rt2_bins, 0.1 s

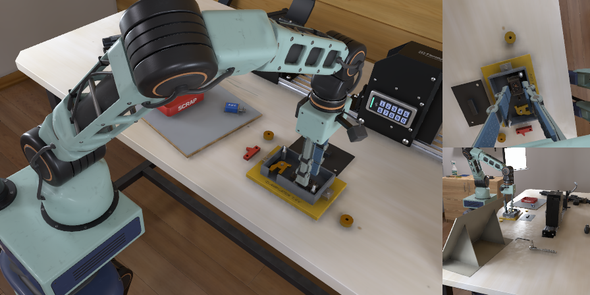R 398 -299 67, 0 1 -100, -100 0 0, 31. Base. Camera -205 -543 697, 57 46 -68, 65 -76 4

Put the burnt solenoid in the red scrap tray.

0 128 128 123 128 128 128 198 128 128 128
